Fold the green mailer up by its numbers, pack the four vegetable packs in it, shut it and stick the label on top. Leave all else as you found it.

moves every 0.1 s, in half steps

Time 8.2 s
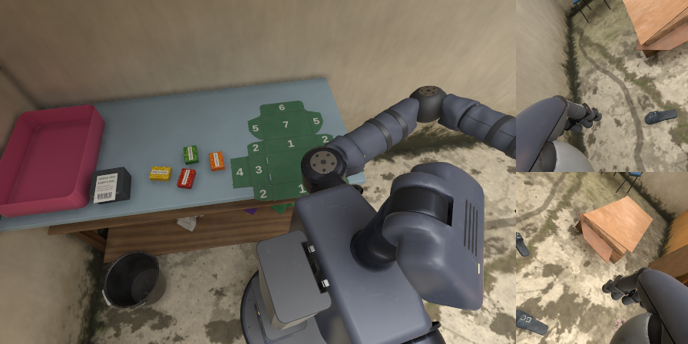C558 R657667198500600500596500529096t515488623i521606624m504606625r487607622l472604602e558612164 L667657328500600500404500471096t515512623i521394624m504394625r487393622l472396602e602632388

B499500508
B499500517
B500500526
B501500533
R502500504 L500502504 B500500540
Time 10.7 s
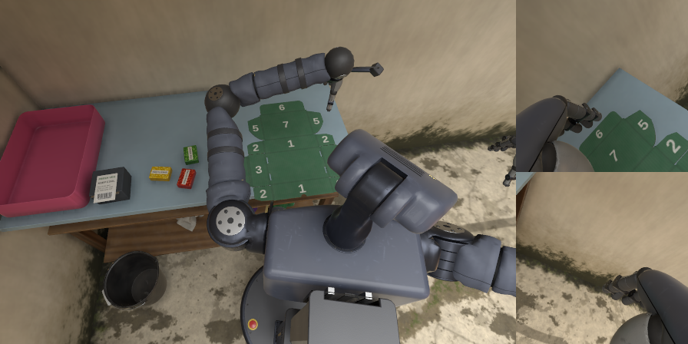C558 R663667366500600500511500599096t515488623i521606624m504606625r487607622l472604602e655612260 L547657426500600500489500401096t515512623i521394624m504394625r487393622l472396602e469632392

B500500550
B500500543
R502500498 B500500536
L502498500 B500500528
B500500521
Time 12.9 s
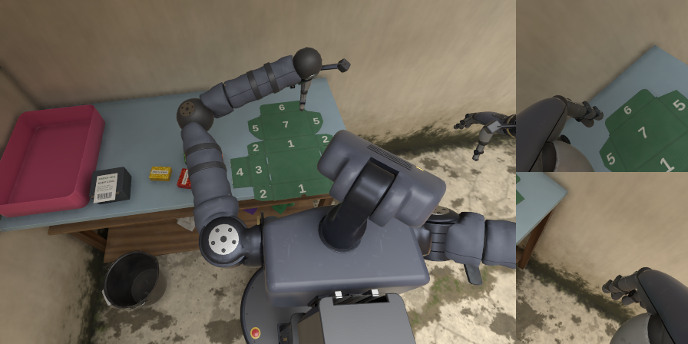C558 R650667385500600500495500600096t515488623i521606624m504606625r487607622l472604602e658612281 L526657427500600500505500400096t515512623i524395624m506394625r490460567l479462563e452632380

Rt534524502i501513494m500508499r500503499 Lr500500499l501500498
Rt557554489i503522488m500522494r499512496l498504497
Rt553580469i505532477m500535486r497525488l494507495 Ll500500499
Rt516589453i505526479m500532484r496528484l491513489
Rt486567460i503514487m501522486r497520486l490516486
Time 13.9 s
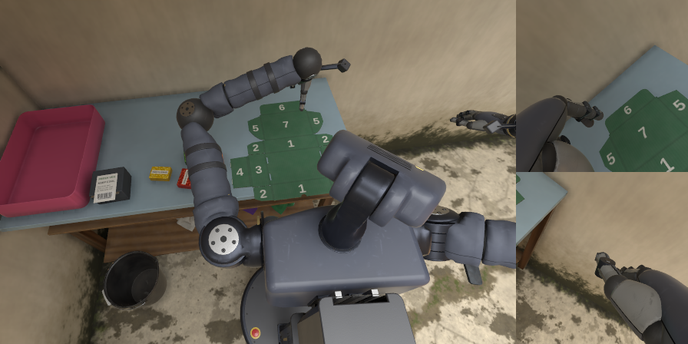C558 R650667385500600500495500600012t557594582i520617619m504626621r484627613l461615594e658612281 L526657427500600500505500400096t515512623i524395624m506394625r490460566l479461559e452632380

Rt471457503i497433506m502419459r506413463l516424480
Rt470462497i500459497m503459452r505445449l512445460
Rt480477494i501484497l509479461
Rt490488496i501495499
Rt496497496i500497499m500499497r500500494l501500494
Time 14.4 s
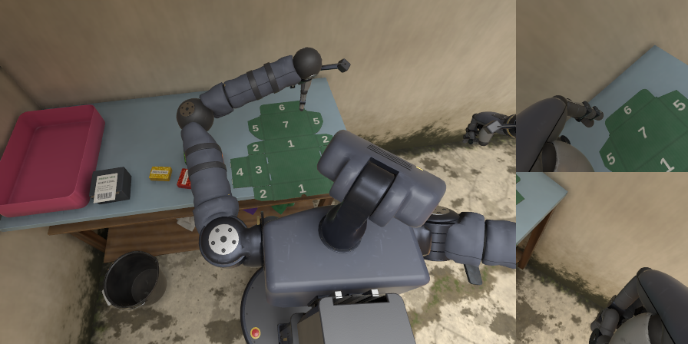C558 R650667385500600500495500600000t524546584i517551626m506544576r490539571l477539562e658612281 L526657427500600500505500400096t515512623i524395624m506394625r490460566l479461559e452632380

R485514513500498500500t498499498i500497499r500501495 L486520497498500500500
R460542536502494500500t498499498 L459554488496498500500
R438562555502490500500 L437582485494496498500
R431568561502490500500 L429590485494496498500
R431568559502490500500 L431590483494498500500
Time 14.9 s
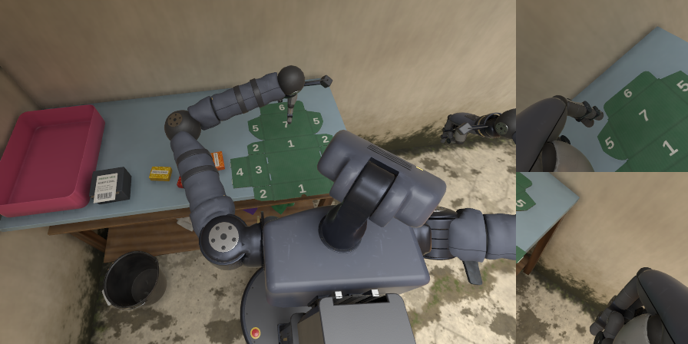C558 R639678395500600501489499599000t521545581i517548625m506543574r490540566l478539560e663615294 L515672424501600497507497400096t515512623i524395624m506394625r490460566l479461559e441641377

R433568557504490502500 L435586481494498500500e436544469
R438564555504490502500 L439584481494496500500
R442560551504490500500 L443578483494496498500
R444558549504492500500 L443576485494498498500
R444558553504492500500e497694566 L441574485494498500500
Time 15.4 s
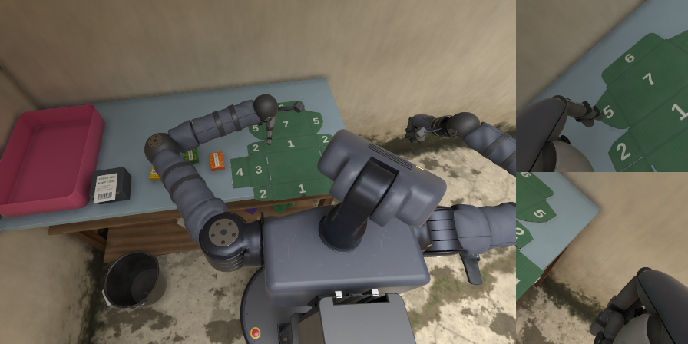C558 R624694408499600503481497598000t521544581i517548625m506543574r490540566l478539560e670644315 L500692420501600492509492401096t515512623i524395624m506394625r490460566l479461559e425653367

R442560555502490502500e471682571 L441578483494498500500e456528460
R435562557504488500500e455642574 L439582483494496500500
R431566555504490500500e447612569 L435586483494496498500
R429566557504490500500e445590563 L431588483494498498500
R431566557502490500500 L433586483494498500500
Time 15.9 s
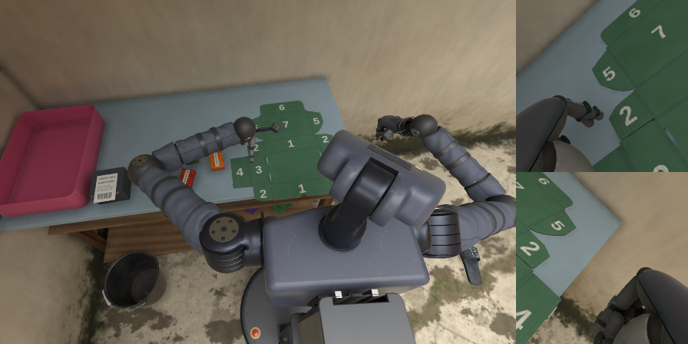C558 R606712424498600505472494596000t521544581i517548625m506543574r490540566l478539560e659681334 L482716415502599486512486402096t515512623i524395624m506394625r490460566l479461559e414661355

R433566557504490500500 L443578485496496500500
R435568557504490500500 L455570486496498500500
R438566555504490502500 L474552491
R444562551504490502500 L490536496
R464552534 L498528498
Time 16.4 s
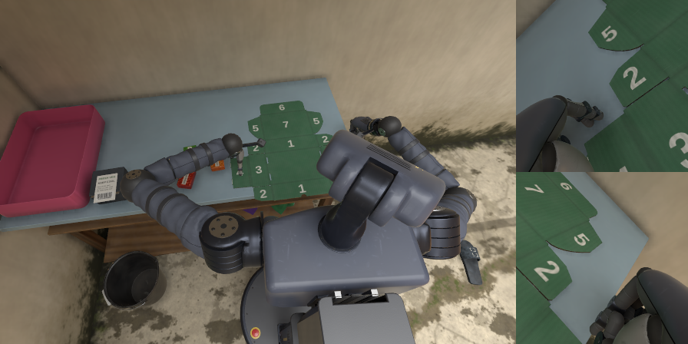C558 R588730440497600507463492592000t521544581i517548625m506543574r490540566l478539560e642695347 L471733412502599483513483402096t515512623i524395624m506394625r490460566l479461559e409666348

R485542515502498500500 L502526498
R498534502 L502518496
R500532500
R500522502 L500516498m501499501
R500516500i500501500
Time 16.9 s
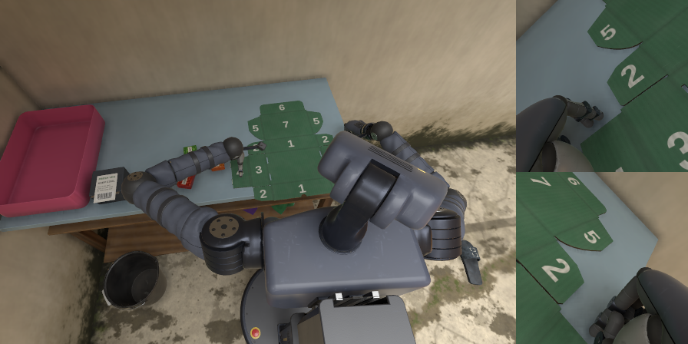C558 R586737442497600509462490592000t521544581i517546624m506543574r490540566l478539560e639698348 L472735412502599486513486402096t515512623i524395624m505395624r490460566l479461559e410668348

Ri500501500 Lm502498501
Ri500500501
Ri500501501 L500514496m502497502
R502510490i500500501 L502508490
R503502480i499503501 L503502482
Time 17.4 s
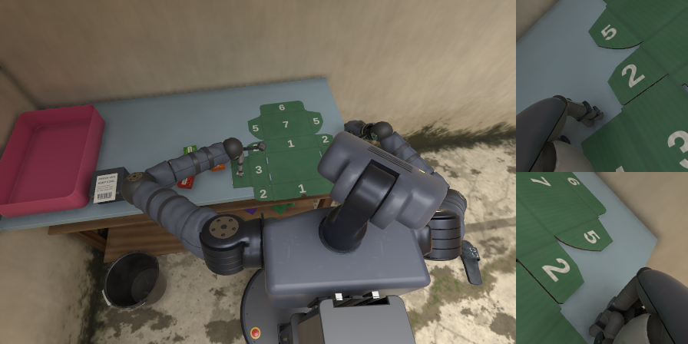C558 R586737441497600509462490592000t521544581i517548624m506543574r490540566l478539560e640698347 L472735411502599486513486402096t515512623i524395624m506393625r490460566l479461559e409668347

R503500470 L505500472
R504500466 L506502462e492492490
R506500460 L506502458m500505501
R508500460 L506502458m500506501
R506500460 L506502458m500507501
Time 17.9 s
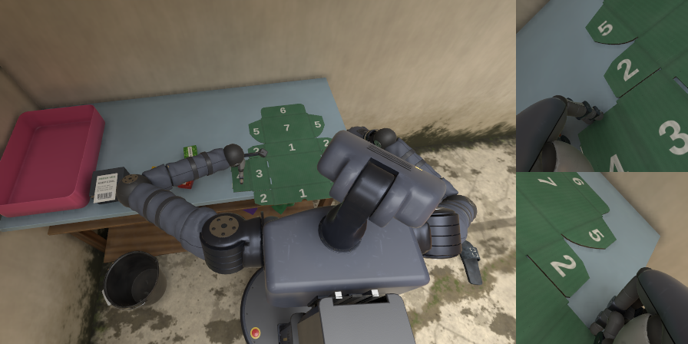C558 R588737432497600508462491592000t521544581i517549625m506543574r490540566l478539560e645697341 L473734402502599484513484402096t515512623i524394624m507390626r490460566l479461559e407667344

R504500462i500499500 L506502458m499506500
R506500462 L506502458m499506500
R506498464i500498499 L504500460
R501478478500498500500 L501478480498498498500
R496454494500496500500 L498454502498498496500
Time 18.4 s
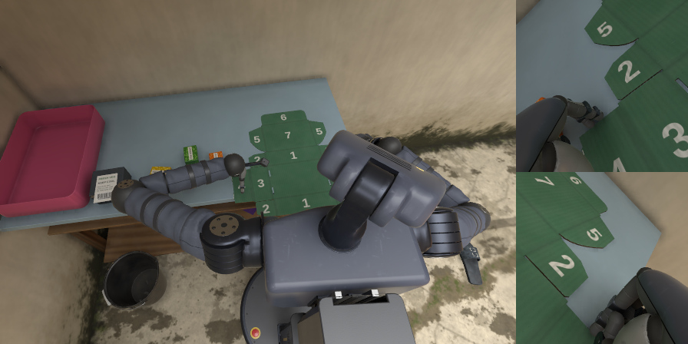C558 R589735423497600508461491592000t521544581i517547624m506543574r490540566l478539560e650695334 L474733393503599483513483402096t515512623i524394624m507397626r490460566l479461559e405666340

R483456485500486502500 L493450518495500486500m500498500
R472476461500476502500i500501501 L487462525495502476500m500497500
R461492440500468502500 L483474527495500468500
R455500430500464502500 L481480527492500464500
R455504426500464502500 L479482527492502460500
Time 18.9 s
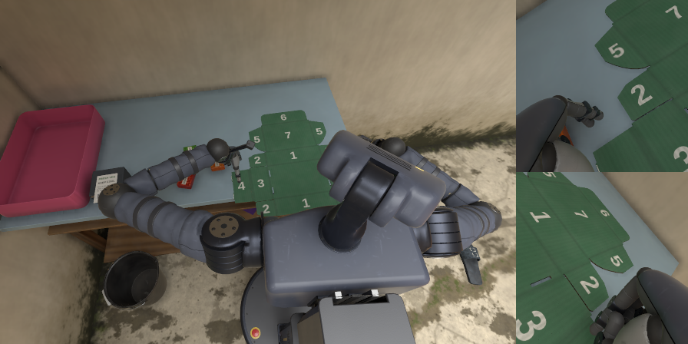C558 R580729412494599508442490581000t521544581i517548625m506543574r490540566l478539560e654690332 L472723399524595478508475403096t515512623i524394624m507394626r490460566l479461559e400661334

R457506426500464502500 L479482529494500460500
R455504426500462502500 L481484527494500460500
R455504426500462502500 L483486527492500462500
R455504428500462502500 L483488527492500462500e500496500
R455504428500462502500 L485488529490502462500e502502506
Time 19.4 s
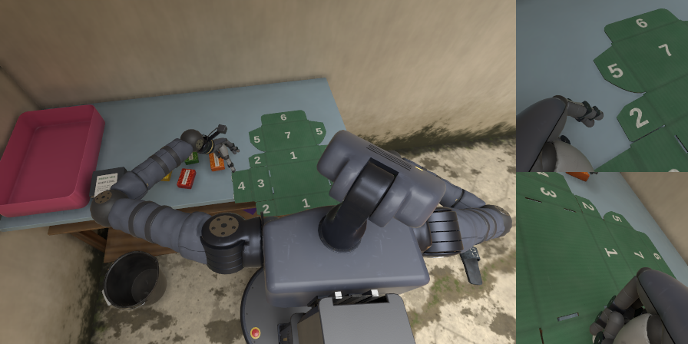C558 R568730392490599506418488556000t521544581i517548625m506543574r490540566l478539560e657688328 L468718406555578472497468405096t515512623i524394624m507394626r490460566l479461559e398660329

R457504426502462502500 L487490529490502462500e507514512
R457504426502464502500 L491496528488502463500e511524518
R455502426500464502500 L493498528486502463500e517534527
R455502430500464502500 L495500530486504465500e521536531
R472502455500476502500 L497504530484506465500
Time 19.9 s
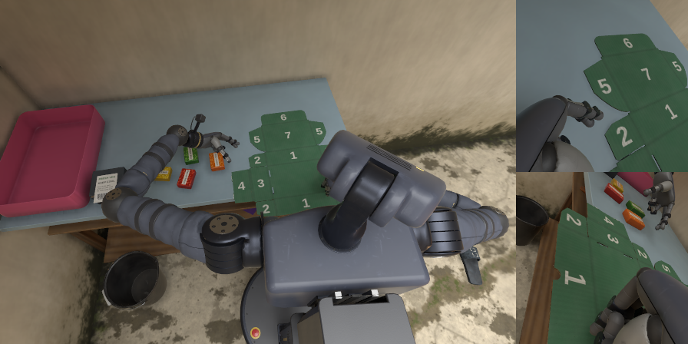C558 R556731372487599504404486525000t521544581i517548625m506543574r490540566l478539560e655690329 L466716414577552463483461410096t515512623i524394624m507394626r490460566l479461559e402666335

R491502482 L497506530482506467500
R500502498498498500500 L501508530480506467500
L503508532482506467500
L503512532480506467500
L503514532481506469500
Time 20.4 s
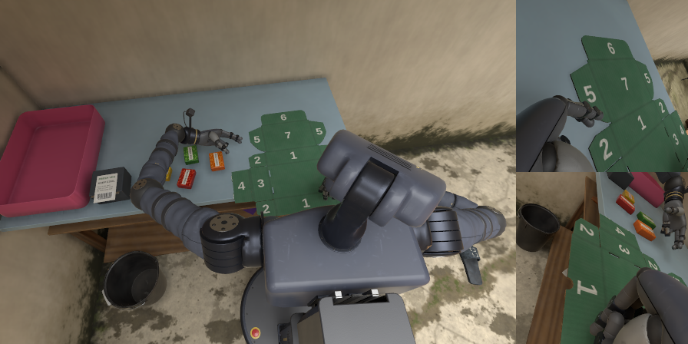C558 R554731370487599503403486521000t521544581i517548625m506543574r490540566l478539560e655691329 L467717422586518452464454419096t515512623i524394624m507394626r490460566l479461559e414677348

L503512528483506473500e575542561
L503508524485506477500e581534558
L503510520487504479500e585518562
L503506512491502486500e560504545
Le525500519
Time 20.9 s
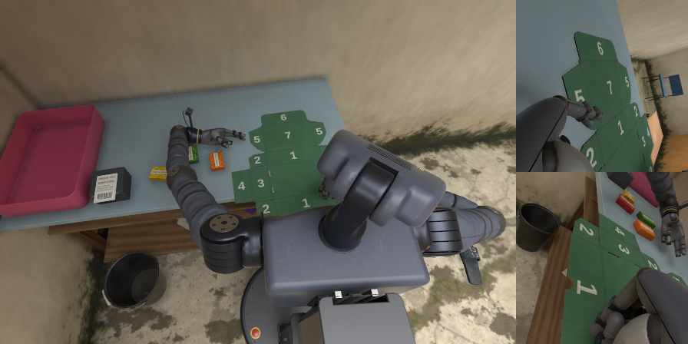C558 R555731370486599503403486521000t521544581i517548625m506543574r490540566l478539560e655691329 L468718428585494447451453427096t515512623i524394624m507394626r490460566l479461559e434684363

hold
hold
hold
hold
R500518502
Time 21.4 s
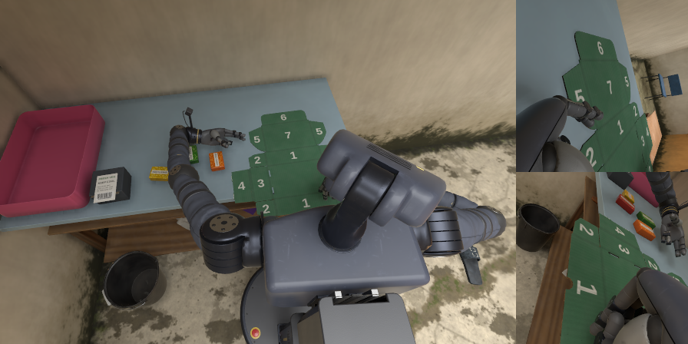C558 R554731370486599503403486521000t521544581i517548625m506543574r490540566l478539560e655690329 L467718428585494447451453427096t515512623i524394624m507394626r490460566l479461559e434684364

R500534504
R498534502
R500526500
R500520498i500499500
R500518500
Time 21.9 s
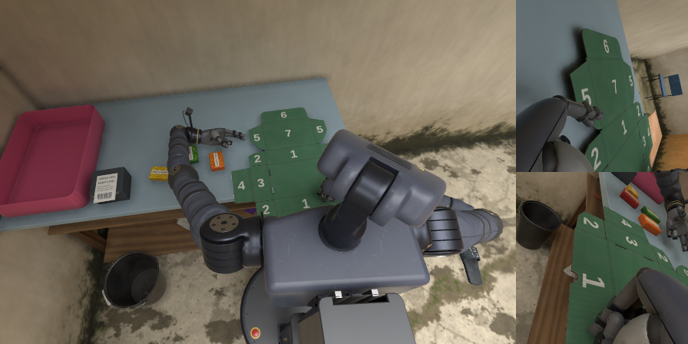C558 R554738370486599503403486521000t521544581i517548625m506543574r490540566l478539560e654693328 L467718428585494447451453427096t515512623i524394624m507394626r490460566l479461559e434684364

R500516500
R500516502
R500514502i500501500
R500512502
R500508500i499502501
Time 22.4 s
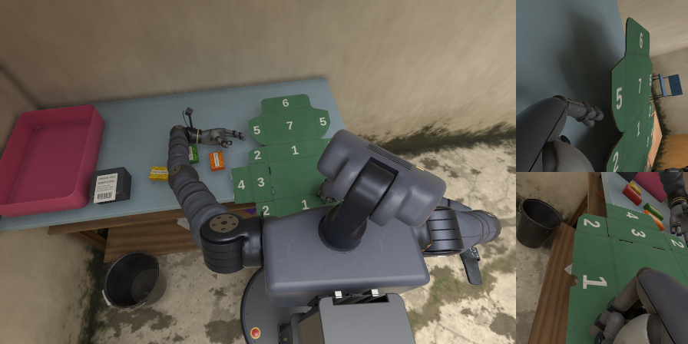C558 R554742371486599503403486521000t521544581i518546624m506543574r490540566l478539560e653694327 L467718428585494447451453427096t515512623i524394624m507394626r490460566l479461559e434684364

R500504500
hold
Ri499502501
Ri500501500 L506500502
Ri499502501 L532500505
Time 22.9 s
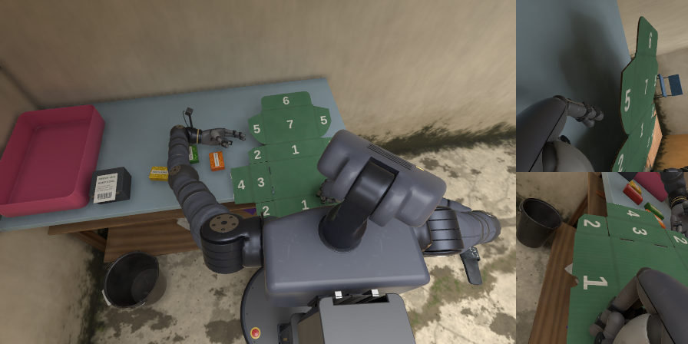C558 R554743371487599503403486521000t521544581i517547624m506543574r490540566l478539560e653694327 L467718428585494447451453427096t515512623i524394624m507394626r490460566l479461559e434684364

L560500507
Ri499503501 L577500510
L581498512
L581500512
L575500513
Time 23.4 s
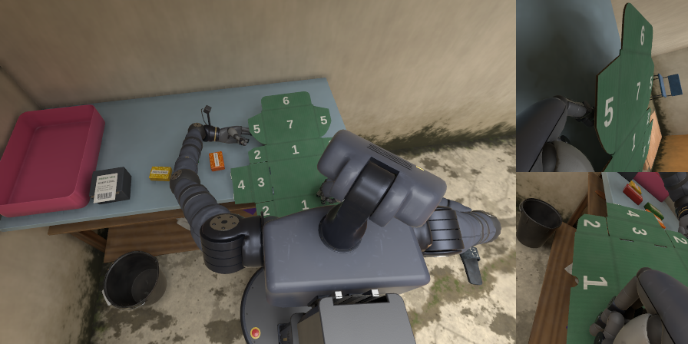C558 R554743371486599503403486521000t521544581i517548624m506543574r490540566l478539560e653694327 L487718430584494447450453427096t515512623i524394624m507394626r490460566l479461559e435688362

L546500508500498500500
Ri499503501 L516500503
L500500500
hold
R500500500
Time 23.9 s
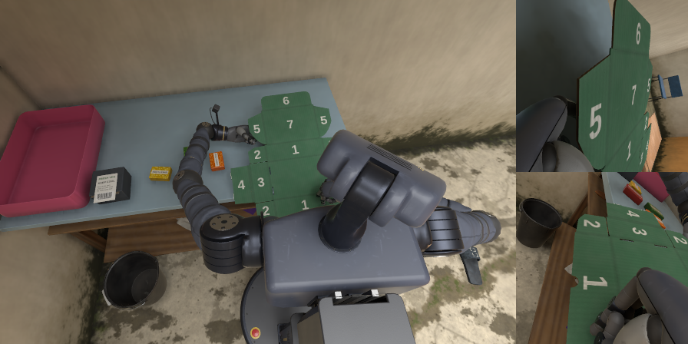C558 R554743371486599503403486521000t521544581i517548625m506543574r490540566l478539560e653694327 L493718431585494448451453426096t515512623i524394624m507394626r490460566l479461559e436689362

R502492500500498500500
R502482500502498500500
R496472506510502504500
R493466512520504507500i500499500
R489462519530506509500i500498499
